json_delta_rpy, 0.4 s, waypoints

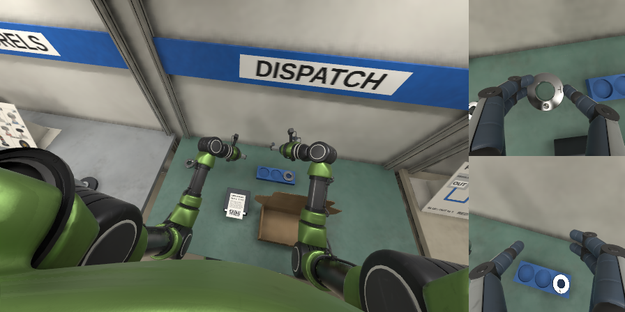R 592 -124 1114, 73 16 -67, 33 -93 14, 72, tips 0 -45 146, 12 44 146, -12 44 147. L 550 97 1028, 55 -3 -84, -21 -97 -10, 48, tips 0 33 144, 12 -28 146, -12 -36 146. Base. Camera 99 12 1779, 49 9 -86, 19 -98 0

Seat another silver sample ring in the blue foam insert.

{"right": {"position": {"x": 0.0, "y": 0.2, "z": 0.0}, "thumb": {"thumb_x": 0.0, "thumb_y": 0.3, "thumb_z": 0.0}, "middle": {"middle_x": 0.0, "middle_y": 0.6, "middle_z": 0.0}}, "left": {"position": {"x": -12.9, "y": -146.0, "z": -74.9}, "rotation": {"roll": -0.3, "pitch": -0.3, "yaw": -15.6}, "grip": 0.26, "thumb": {"thumb_x": 0.0, "thumb_y": -31.0, "thumb_z": -10.0}, "index": {"index_x": 0.0, "index_y": 22.1, "index_z": -7.2}, "middle": {"middle_x": 0.0, "middle_y": 32.0, "middle_z": -9.0}}, "base": {"forward": 0.0, "left": -0.2, "turn_left": 0.0}}
